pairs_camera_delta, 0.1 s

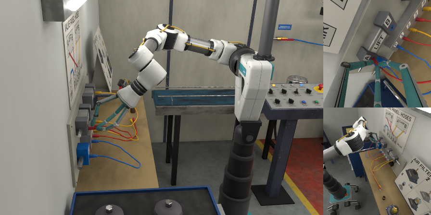R -240 72 1152, -73 66 19, 67 63 39, 9, tips 0 -18 199, 6 6 197, -4 5 197. Base. Camera 1656, 4 -91 -41

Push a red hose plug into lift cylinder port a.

position x=-4 y=+0 z=+0 rotation rx=-0.2 ry=-0.2 rz=+0.6 grip=+10 thumb thumb_x=+0 thumb_y=+0 thumb_z=+0 index index_x=-20 index_y=-11 index_z=-8 middle middle_x=+17 middle_y=-11 middle_z=-8 | base forward=+0 left=+0 turn_left=+0.0
